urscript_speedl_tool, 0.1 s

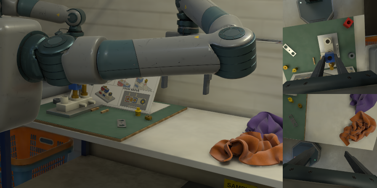R 143 275 1298, 0 100 0, 86 0 -51, 128. L -257 361 1735, 0 100 0, -86 0 51, 38. Base. Camera 495, 1 23 97, 100 -4 0

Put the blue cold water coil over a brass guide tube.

speedl(in_tool([0.000, 0.000, 0.000, 0.00, 0.00, 0.00]), a=5) # right
rq_move(0) # right
speedl(in_tool([-0.004, 0.002, 0.023, 0.00, 0.00, 0.00]), a=5) # left
rq_move(200) # left
set_base([0.000, 0.000, 0.00])
